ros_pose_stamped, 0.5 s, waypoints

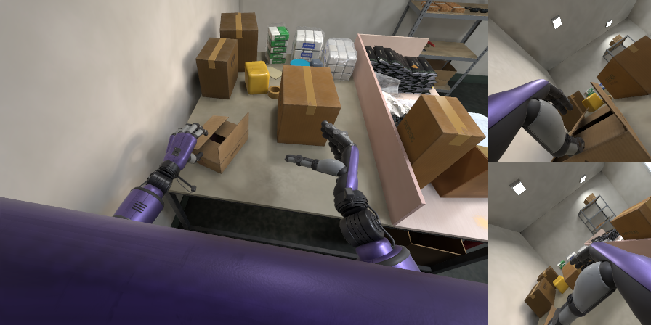R 694 -127 420, 64 75 -15, 77 -61 18, 168, tips 26 -18 216, 37 182 218, 7 183 219, -22 184 213, -49 181 180. L 848 379 158, 76 -12 -64, -63 9 -77, 91, tips 26 -23 218, 37 -140 219, 7 -141 219, -22 -142 213, -48 -145 191. Camera 111 14 992, 61 11 -78, 18 -98 0
right_pose: {position: {x: 0.6941, y: -0.1275, z: 0.4197}, orientation: {x: -0.658, y: -0.380, z: -0.612, w: 0.219}}
right_gripper: {position: 0.1680}
right_thumb: {thumb_x: 0.0261, thumb_y: -0.0185, thumb_z: 0.2162}
right_index: {index_x: 0.0369, index_y: 0.1823, index_z: 0.2183}
right_middle: {middle_x: 0.0069, middle_y: 0.1831, middle_z: 0.2193}
right_ring: {ring_x: -0.0219, ring_y: 0.1838, ring_z: 0.2128}
right_little: {little_x: -0.0491, little_y: 0.1807, little_z: 0.1800}
left_pose: {position: {x: 0.8482, y: 0.3792, z: 0.1576}, orientation: {x: -0.592, y: 0.684, z: -0.326, w: 0.276}}
left_gripper: {position: 0.0912}
left_thumb: {thumb_x: 0.0265, thumb_y: -0.0234, thumb_z: 0.2177}
left_index: {index_x: 0.0365, index_y: -0.1405, index_z: 0.2195}
left_middle: {middle_x: 0.0072, middle_y: -0.1412, middle_z: 0.2193}
left_ring: {ring_x: -0.0217, ring_y: -0.1420, ring_z: 0.2127}
left_little: {little_x: -0.0482, little_y: -0.1451, little_z: 0.1910}

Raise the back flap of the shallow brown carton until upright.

right_pose: {position: {x: 0.6939, y: -0.1277, z: 0.4196}, orientation: {x: -0.657, y: -0.380, z: -0.613, w: 0.220}}
left_pose: {position: {x: 0.8740, y: 0.4115, z: 0.1723}, orientation: {x: -0.611, y: 0.669, z: -0.313, w: 0.285}}
left_gripper: {position: 0.0911}
left_thumb: {thumb_x: 0.0266, thumb_y: -0.0228, thumb_z: 0.2177}
left_index: {index_x: 0.0365, index_y: -0.1406, index_z: 0.2195}
left_ring: {ring_x: -0.0217, ring_y: -0.1418, ring_z: 0.2127}
left_little: {little_x: -0.0485, little_y: -0.1456, little_z: 0.1906}
